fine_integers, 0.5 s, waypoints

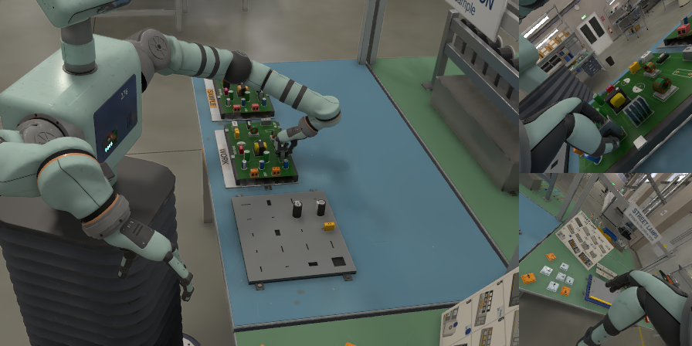R 366 -434 422, 0 0 -100, 100 0 0, 81, tips 13 -10 103, 18 89 104, 3 90 105. L 354 473 38, -14 8 -99, 90 42 -9, 6, tips 13 -26 104, 13 -51 105, 5 -37 55. Base. Camera 635 -942 1040, -19 78 -60, 96 27 4
36557,-43429,42244,22211,22213,8,8060,1261,-1034,10330,1783,8898,10428,339,8963,10528,35405,47264,3839,-16069,-25136,79,584,1282,-2556,10430,1294,-5108,10550,533,-3691,5455,0,0,0

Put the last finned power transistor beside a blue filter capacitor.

36556,-43403,42248,22234,22224,0,8060,1258,-1031,10331,1785,8896,10429,337,8961,10529,35250,47195,3597,-16066,-25130,83,0,1320,-3149,10289,1406,-4474,10335,525,-3681,5520,-4,12,-2
